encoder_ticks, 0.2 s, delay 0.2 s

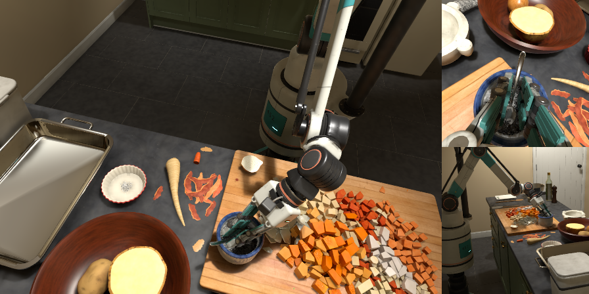R joints -46 35 141 -37 65 61, 609 397 106, 68 -8 -73, -11 -99 1, 17. Torso joints 142. Camera 794 569 750, -35 -51 -79, -86 51 5
1527,2445,3654,1627,2789,2738,17,142

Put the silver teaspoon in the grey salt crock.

1530,2390,3586,1672,2811,2717,27,142
